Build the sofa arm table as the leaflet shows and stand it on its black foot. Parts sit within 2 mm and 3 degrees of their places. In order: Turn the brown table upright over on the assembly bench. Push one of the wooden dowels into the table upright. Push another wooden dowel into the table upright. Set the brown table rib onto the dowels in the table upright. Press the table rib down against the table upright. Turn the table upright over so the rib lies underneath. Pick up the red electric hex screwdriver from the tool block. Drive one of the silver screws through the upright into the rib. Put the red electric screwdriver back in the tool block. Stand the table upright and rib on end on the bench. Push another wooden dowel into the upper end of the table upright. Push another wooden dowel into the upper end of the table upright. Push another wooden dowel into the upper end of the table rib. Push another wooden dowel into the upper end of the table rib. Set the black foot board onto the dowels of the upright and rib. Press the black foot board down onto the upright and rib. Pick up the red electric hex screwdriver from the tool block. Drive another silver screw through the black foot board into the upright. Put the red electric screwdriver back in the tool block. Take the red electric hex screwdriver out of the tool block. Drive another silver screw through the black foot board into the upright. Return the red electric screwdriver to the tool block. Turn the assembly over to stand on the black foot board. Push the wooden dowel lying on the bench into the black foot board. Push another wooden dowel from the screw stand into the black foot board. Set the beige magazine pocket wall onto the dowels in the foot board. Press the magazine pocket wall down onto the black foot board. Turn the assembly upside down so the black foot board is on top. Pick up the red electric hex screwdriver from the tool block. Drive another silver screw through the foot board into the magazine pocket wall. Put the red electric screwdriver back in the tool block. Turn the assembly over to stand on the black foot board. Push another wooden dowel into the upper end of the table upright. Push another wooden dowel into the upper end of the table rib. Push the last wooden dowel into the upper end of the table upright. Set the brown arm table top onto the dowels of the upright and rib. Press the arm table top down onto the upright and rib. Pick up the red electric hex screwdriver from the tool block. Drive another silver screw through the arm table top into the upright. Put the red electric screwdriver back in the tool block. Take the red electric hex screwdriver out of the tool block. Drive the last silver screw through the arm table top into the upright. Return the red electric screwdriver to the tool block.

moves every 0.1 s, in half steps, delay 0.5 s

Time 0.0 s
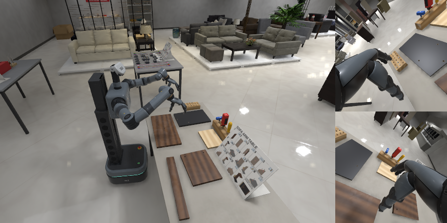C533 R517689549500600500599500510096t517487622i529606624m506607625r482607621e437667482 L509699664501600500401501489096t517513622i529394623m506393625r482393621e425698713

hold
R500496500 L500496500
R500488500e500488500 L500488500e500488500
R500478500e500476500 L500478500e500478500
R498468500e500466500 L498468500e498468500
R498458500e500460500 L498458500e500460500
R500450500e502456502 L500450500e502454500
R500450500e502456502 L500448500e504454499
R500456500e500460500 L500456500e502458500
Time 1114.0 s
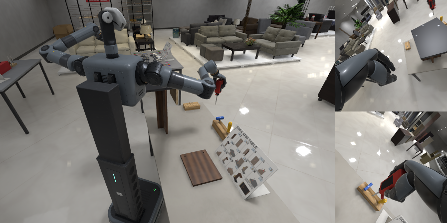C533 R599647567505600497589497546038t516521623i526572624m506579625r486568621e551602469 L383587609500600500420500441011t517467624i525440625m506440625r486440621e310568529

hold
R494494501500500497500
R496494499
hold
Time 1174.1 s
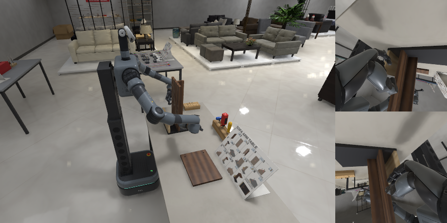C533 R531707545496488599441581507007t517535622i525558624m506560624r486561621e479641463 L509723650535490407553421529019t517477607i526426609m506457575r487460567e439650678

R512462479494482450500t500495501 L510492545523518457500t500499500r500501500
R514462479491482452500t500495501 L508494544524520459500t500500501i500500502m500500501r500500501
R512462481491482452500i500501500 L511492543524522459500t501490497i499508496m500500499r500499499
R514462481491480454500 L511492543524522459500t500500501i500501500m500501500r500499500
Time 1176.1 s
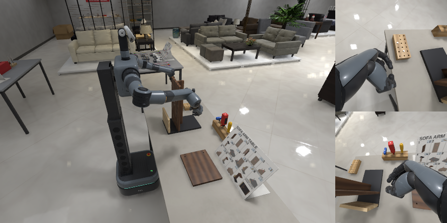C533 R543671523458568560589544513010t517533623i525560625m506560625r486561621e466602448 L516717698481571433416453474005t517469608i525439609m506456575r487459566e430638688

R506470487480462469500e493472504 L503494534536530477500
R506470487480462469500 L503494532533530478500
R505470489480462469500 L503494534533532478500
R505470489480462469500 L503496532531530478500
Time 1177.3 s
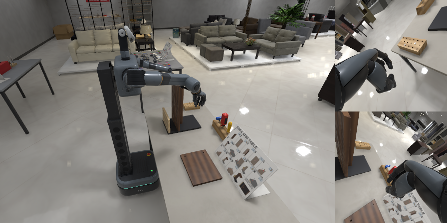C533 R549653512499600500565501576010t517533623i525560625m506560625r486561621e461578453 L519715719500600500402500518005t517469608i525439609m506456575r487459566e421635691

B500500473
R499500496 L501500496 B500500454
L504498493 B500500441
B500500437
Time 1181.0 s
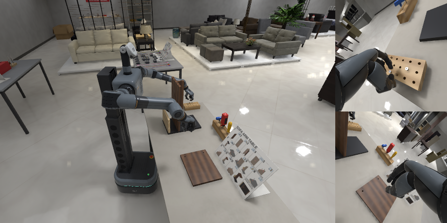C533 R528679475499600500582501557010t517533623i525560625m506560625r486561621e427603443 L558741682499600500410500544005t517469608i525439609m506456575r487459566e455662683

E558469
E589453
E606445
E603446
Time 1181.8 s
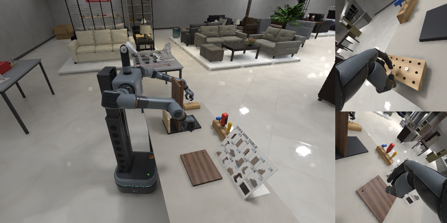C533 R528679475499600500582501557010t517533623i525560625m506560625r486561621e427603443 L558741682499600500410499544005t517469608i525439609m506456575r487459566e455661683

hold
hold
hold
hold
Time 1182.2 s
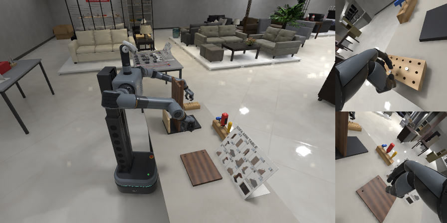C533 R528679475499600500582501557010t517533623i525560625m506560625r486561621e427603443 L558741682499600500410499544005t517469608i525439609m506456575r487459566e455661683

L503518499
L507534500500498500500
L506526499
L502508501
L499500502501500498500
hold
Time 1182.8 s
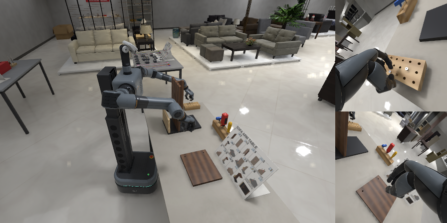C533 R528679475499600500582501557010t517533623i525560625m506560625r486561621e427603443 L558741682500600500410500544005t517469608i525439609m506456575r487459566e455661683

hold
hold
hold
L506508502
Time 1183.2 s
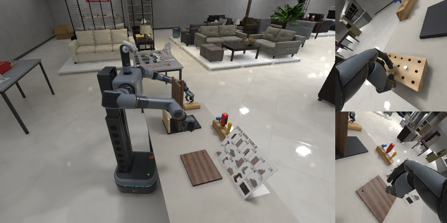C533 R528679475499600500582501557010t517533623i525560625m506560625r486561621e427603443 L559746682499600500410499543005t517469608i525439609m506456575r487459566e457664680

L509516504
L506520502
L503520499
L501516498
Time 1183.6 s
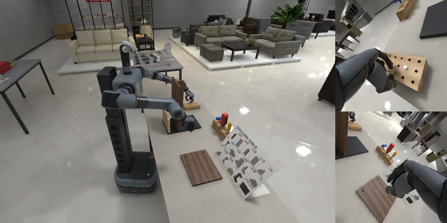C533 R528679475499600500582501557010t517533623i525560625m506560625r486561621e427603443 L559746682500600500410500543005t517469608i525439609m506456575r487459566e457664681

L500510500
L500508500
L500508500
L498506499
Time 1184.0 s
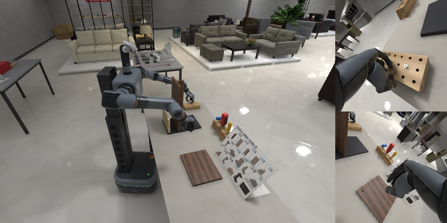C533 R528679475499600500582501557010t517533623i525560625m506560625r486561621e427603443 L560749683500600500410500543005t517469608i525439609m506456575r487459566e459666678

hold
Li500499500
hold
Lt501496500i500503500
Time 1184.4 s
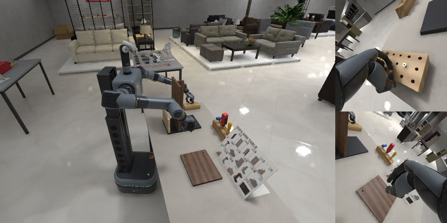C533 R528679475499600500582501557010t517533623i525560625m506560625r486561621e427603443 L560751683500600500410500543005t517469608i525439609m506456575r487459566e460668677

L500502500t500495500i499505500
L500500500
Lt500502500i500505500
Li499505500
L497500501
Lt500501500
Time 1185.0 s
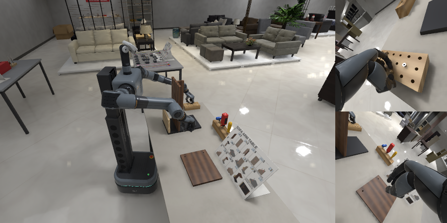C533 R528679475499600500582501557010t517533623i525560625m506560625r486561621e427603443 L560752683500600500410500543003t517467607i525440609m506456575r487459566e460668677

Lt500496499i500501499m500500499r500500499
Lt501495498i500502498m500500497r500500497
hold
Lt501496499i500503498m500500497r500500497
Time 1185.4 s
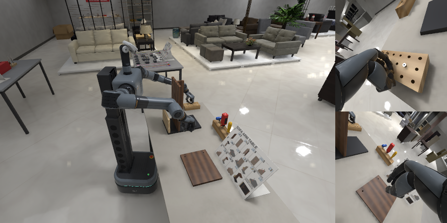C533 R528679475499600500582501557010t517533623i525560625m506560625r486561621e427603443 L560752683500600500410500543000t517467607i525446609m506456575r487459566e460668677

Lm500500497r500500497
Lm500500497
Lm500500497r500500497
Lm500500497r500500497
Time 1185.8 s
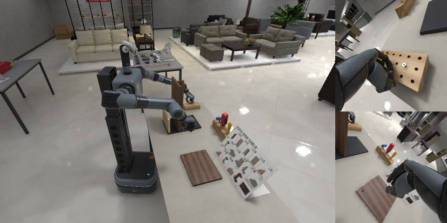C533 R528679475499600500582501557010t517533623i525560625m506560625r486561621e427603443 L560752683500600500410500543000t517466607i525447608m506456573r487459565e460668677

L500496500
L500494500t500498500i500502499m500500497r500499499
L500492500t500499500m500500499
L500490500m500500501r500499501
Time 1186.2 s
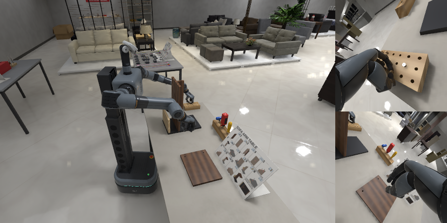C533 R528679475499600500582501557010t517533623i525560625m506560625r486561621e427603443 L560752683500600500410500543000t517465607i525447608m506456570r487459562e460668677

Lr500500502
hold
hold
L500504500
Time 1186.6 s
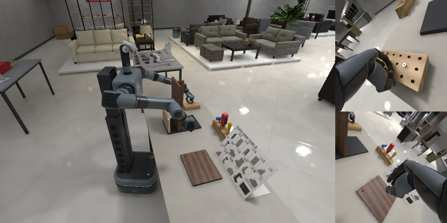C533 R528679475499600500582501557010t517533623i525560625m506560625r486561621e427603443 L560751683500600500410500543000t517465607i525447608m506456567r487459559e460667678

L500508500
L500506500
L500504500
Lt500499500i500501500
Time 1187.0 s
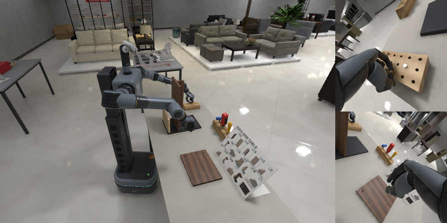C533 R528679475499600500582501557010t517533623i525560625m506560625r486561621e427603443 L560750683500600500410500543000t517466607i525447608m506456568r487459560e459667678

Lt500501500i500499500
Lt500502500i500498500
Lt500502500i500498500
Lt500503500i500497500
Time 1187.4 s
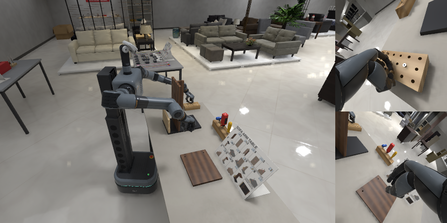C533 R528679475499600500582501557010t517533623i525560625m506560625r486561621e427603443 L560751683500600500410500543000t517466607i525447608m506456568r487459561e460668677

Lt500504500i500493500m500500502r500500502
Lt500502500m500500504r500501504
Lm500500505r500501504
Lm500500504r500501503
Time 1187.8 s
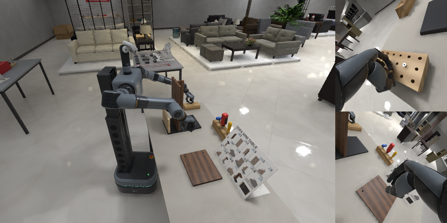C533 R528679475499600500582501557010t517533623i525560625m506560625r486561621e427603443 L560751683500600500410500543000t517467608i525445609m506456568r487459561e460668677

Lm500500503r500500502
hold
Lr500500501
hold
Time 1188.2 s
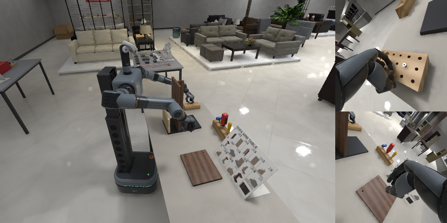C533 R528679475499600500582501557010t517533623i525560625m506560625r486561621e427603443 L560751683500600500410500543006t517470608i525440609m506456570r487459563e460668677

hold
hold
L498502499
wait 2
Lt501497500i500502500
Lt501495500i500505500
hold
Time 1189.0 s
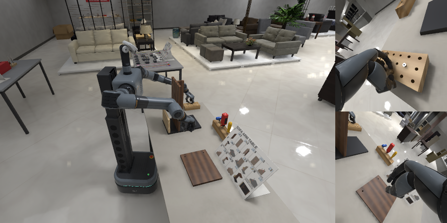C533 R528679475499600500582501557010t517533623i525560625m506560625r486561621e427603443 L560751683500600500410500543006t517470608i525438609m506456574r487460566e460668677

Lt500497500i500505500
Lt500498500i500505500
Lt500498500i500505500
Lt500501500i500500499
Lt500498498i500501498m500500498r500500499
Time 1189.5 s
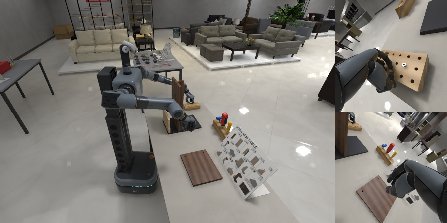C533 R528679475499600500582501557010t517533623i525560625m506560625r486561621e427603443 L560752683500600500410500543003t517468608i525440609m506456574r487460566e460668677

Li500502498m500500497r500500497
Lt501496498i500504499
Lm500500497r500500497
Lm500500497r500500497
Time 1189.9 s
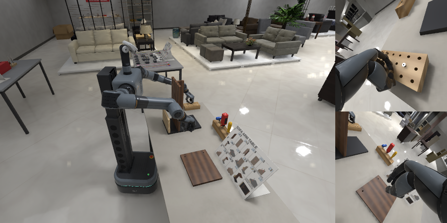C533 R528679475499600500582501557010t517533623i525560625m506560625r486561621e427603443 L560751682500600500410500543000t517465608i525445609m506456574r487460566e460668677

Lm500500497
Lm500500497r500500497
Lm500500497
hold
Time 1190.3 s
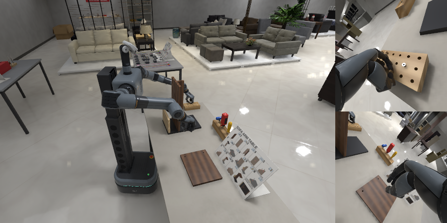C533 R528679475499600500582501557010t517533623i525560625m506560625r486561621e427603443 L560752683500600500410500543000t517465607i525445608m506456572r487460564e460668677

Lm500499498r500499498
hold
hold
hold
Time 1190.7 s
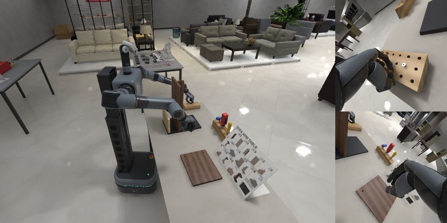C533 R528679475499600500582501557010t517533623i525560625m506560625r486561621e427603443 L560752683500600500410500543000t517465607i525446609m506456568r487460561e460668677

hold
L500496500
L500494500
L500492500
L500492500
L500494500
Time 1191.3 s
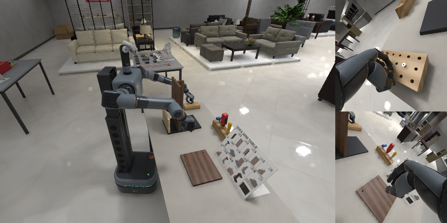C533 R528679475499600500582501557010t517533623i525560625m506560625r486561621e427603443 L560752683500600500410500543000t517465607i525446609m506455566r487459558e460668677

hold
hold
L500494500
L500488500
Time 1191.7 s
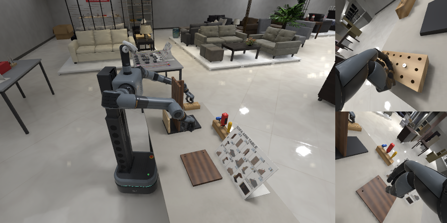C533 R528679475499600500582501557010t517533623i525560625m506560625r486561621e427603443 L560750682500600500410500543000t517465607i525446609m506455566r487459558e459667678

L499482502
L498478499
L500468500
L500458500
L497448498
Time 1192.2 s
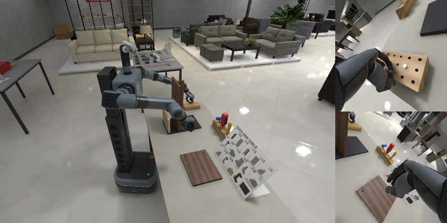C533 R528679475499600500582501557010t517533623i525560625m506560625r486561621e427603443 L560749682500600500410500543000t517465607i525446609m506455566r487459558e459666679

L493436493499504502500
L488422482497512501500e480450525
L479416474498516499500
L472412466500520500500
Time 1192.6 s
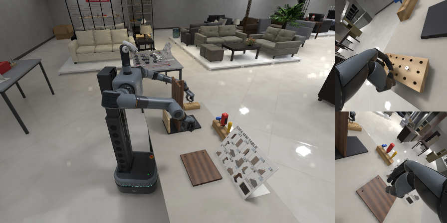C533 R528679475499600500582501557010t517533623i525560625m506560625r486561621e427603443 L560743682500600500410500543000t517465607i525446609m506455566r487459558e457663681

L471410461499522502500
L471412461499522502500
L473414462499522502500t501497500i500504498r500499500
L473412462497522501500
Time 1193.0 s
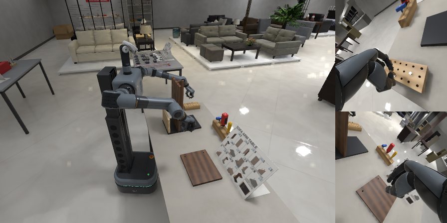C533 R528679475499600500582501557010t517533623i525560625m506560625r486561621e427603443 L558730680500600500412500547000t517465607i525446609m506455566r487459558e454656685

L473414462497522501500
L471412461499522502500
L470412462499524502500e490446500
L473412462499524502500e489444498
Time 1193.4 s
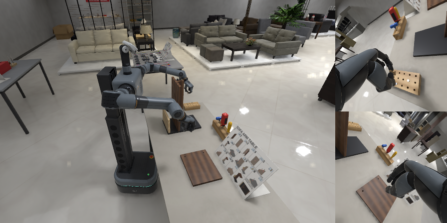C533 R528679475499600500582501557010t517533623i525560625m506560625r486561621e427603443 L551708671500600501421500562000t517465607i525446609m506455566r487459558e446641691

L473412462497522501500e491450496
L471410461497522501500
L470410462499522502500
L472410464499522502500
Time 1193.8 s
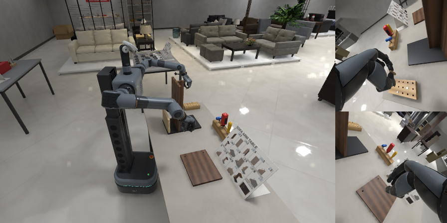C533 R528679475499600500582501557010t517533623i525560625m506560625r486561621e427603443 L546692664500600500431500572000t517465608i525446609m506455566r487458558e444633691

L471412461499522502500
L471412461497522501500
L472412459497524501500
L473416455500524500500
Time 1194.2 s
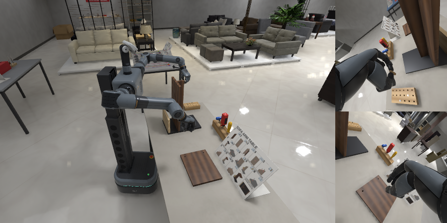C533 R528679475499600500582501557010t517533623i525560625m506560625r486561621e427603443 L540673655500600500445500583000t517465608i525446609m506455566r487458558e441621691

L473418448500524500500
L474428439499524502500
L475436430499526502500
L478452422499526502500
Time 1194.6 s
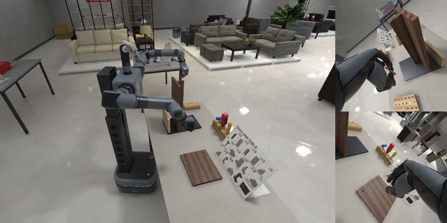C533 R528679475499600500582501557010t517533623i525560625m506560625r486561621e427603443 L533654646500600500459500591000t517465608i525446609m506455566r487458558e441614689

L482466417499524502500
L485478415500522500500
L488488412498520499500
L489498410497518501500e559512470
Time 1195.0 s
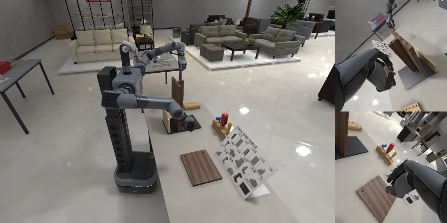C533 R528679475499600500582501557010t517533623i525560625m506560625r486561621e427603443 L527636635500600500476500597000t517465608i525446609m506455566r487458558e448619689

L489502410499518502500e557506466
L490504411500518500500
L490506411498518499500
L490510416498518499500
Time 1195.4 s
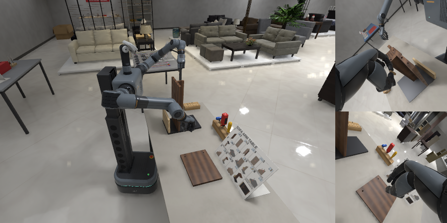C533 R528679475499600500582501557010t517533623i525560625m506560625r486561621e427603443 L523628617500600501495499600000t517465608i525446609m506455566r487458558e463625685

R500500500 L491516424498516499500
L494526452498510499500
L497532483t501496498i500503498
L497522501
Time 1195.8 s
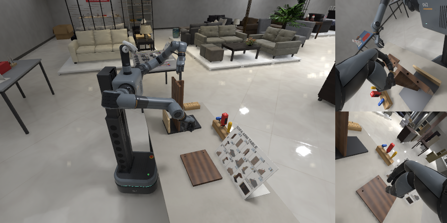C533 R528679475499600500582501557010t517533623i525560625m506560625r486561621e427603443 L520628597499600501509499600000t517465608i525446609m506455566r487458558e477627677

hold
hold
L501500498
E498499
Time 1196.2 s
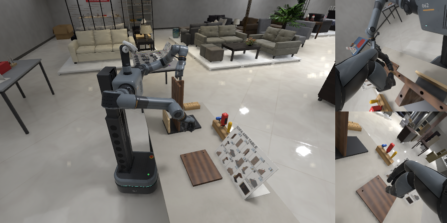C533 R528679475499600500582501557010t517533623i525560625m506560625r486561621e427603443 L519633581500600501520499598000t517465608i525446609m506455566r487458558e487630669

E482492
E455480
E429469
E421466
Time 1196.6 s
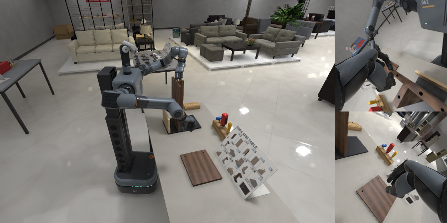C533 R528679475499600500582501557010t517533623i525560625m506560625r486561621e427603443 L519635581500600500520500598000t517464607i525446608m506455566r487458558e486631669

E436472
hold
hold
hold
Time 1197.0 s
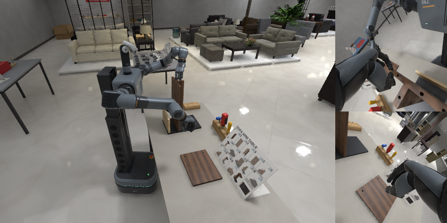C533 R528679475499600500582501557010t517533623i525560625m506560625r486561621e427603443 L519635581500600500520500598000t517464607i525446608m506455566r487458558e486631669

hold
hold
hold
hold
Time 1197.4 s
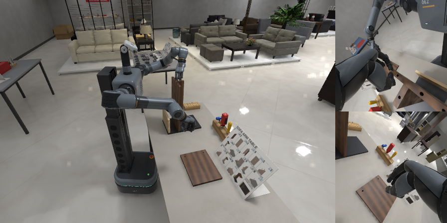C533 R528679475499600500582501557010t517533623i525560625m506560625r486561621e427603443 L519635581500600500520500598000t517464607i525446608m506455566r487458558e486631669

L500508500
L500516500
L500518500
L500516500
hold
L500502500
